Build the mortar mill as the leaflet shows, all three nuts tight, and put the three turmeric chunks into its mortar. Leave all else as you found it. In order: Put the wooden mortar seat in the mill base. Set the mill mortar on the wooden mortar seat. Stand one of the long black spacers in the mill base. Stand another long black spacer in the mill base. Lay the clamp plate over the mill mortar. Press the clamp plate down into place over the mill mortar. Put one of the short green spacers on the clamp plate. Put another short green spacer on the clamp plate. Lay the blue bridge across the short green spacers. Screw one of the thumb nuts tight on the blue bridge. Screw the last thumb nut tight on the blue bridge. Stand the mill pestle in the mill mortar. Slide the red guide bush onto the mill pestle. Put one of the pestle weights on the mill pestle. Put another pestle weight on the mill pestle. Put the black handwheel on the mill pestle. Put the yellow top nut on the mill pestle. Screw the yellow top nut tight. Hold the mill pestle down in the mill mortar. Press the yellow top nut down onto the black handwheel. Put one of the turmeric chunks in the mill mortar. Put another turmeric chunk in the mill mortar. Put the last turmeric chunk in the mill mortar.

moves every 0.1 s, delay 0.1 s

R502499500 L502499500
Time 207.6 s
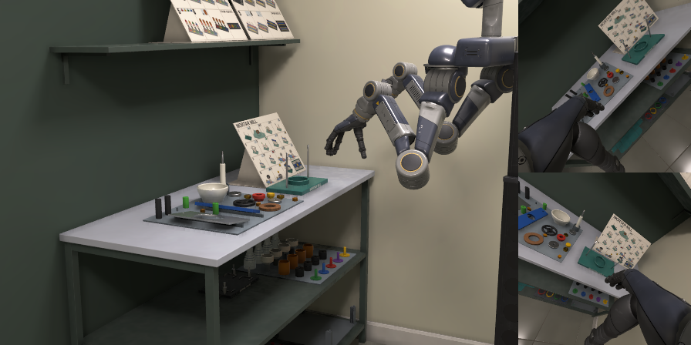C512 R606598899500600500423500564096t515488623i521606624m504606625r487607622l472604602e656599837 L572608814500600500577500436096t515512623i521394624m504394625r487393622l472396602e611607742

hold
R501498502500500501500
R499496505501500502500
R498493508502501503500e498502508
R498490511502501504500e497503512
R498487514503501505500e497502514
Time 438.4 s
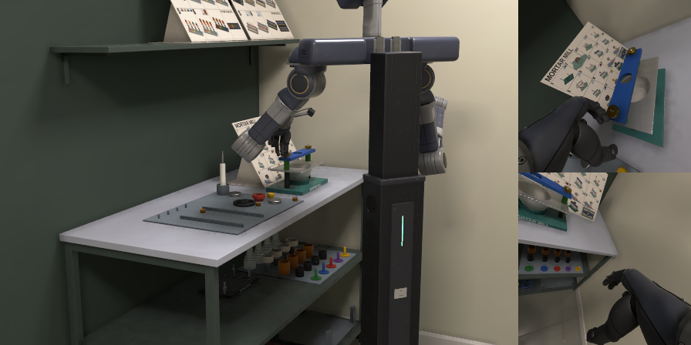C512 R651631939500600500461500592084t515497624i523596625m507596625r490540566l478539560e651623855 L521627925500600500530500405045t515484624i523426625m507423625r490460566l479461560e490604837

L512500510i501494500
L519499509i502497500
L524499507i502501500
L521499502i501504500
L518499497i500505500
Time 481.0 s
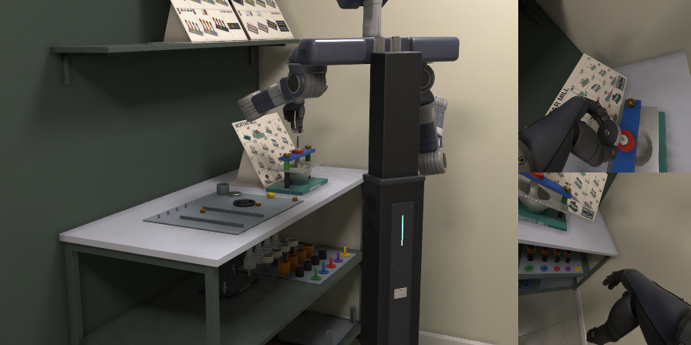C512 R652631939500600500461500592084t515497624i523596625m507596625r490540566l478539560e651623855 L537607959502600500525500403044t515485624i524426625m506426625r490457556l478459551e494574873

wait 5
L499498498
hold
hold
hold
L500505498
L499511498
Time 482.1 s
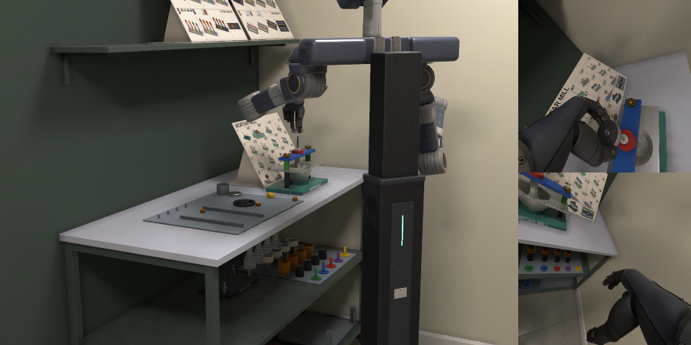C512 R652631939500600500461500592084t515497624i523596625m507596625r490540566l478539560e651623855 L536607958502600500525500403044t515485624i524426625m506426625r490457556l478459551e494575872

L499511499500499500500
L499509499
L500510499t503473494i497514497
L500515498
L500521499
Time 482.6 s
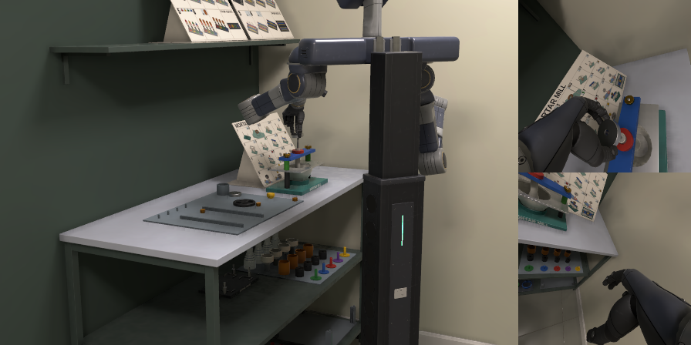C512 R652631939500600500461500592084t515497624i523596625m507596625r490540566l478539560e651623855 L536613958502600500525500403044t515485624i524426625m506426625r490457556l478459551e494578871

L499520499
L499516498e500505497
L500510498
L500504498
hold
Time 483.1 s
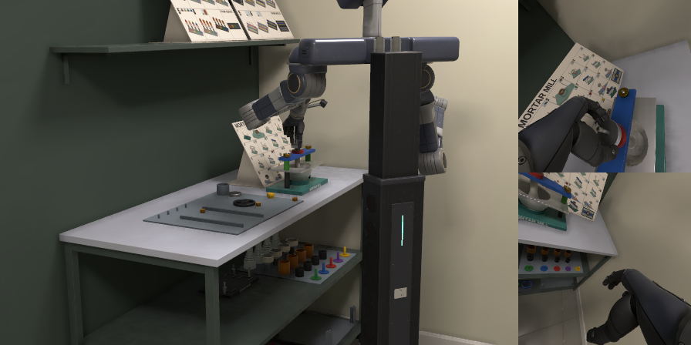C512 R652631939500600500461500592084t515497624i523596625m507596625r490540566l478539560e651623855 L536623958502600500525500403044t516485625i523426625m506426625r490457556l478459551e495582869

hold
L500500499t500479496i499511498m500510498
Lt500493499i500504499m500503499
Lt500501500i500499500m500499500
Lt500502500i500498500m500498500
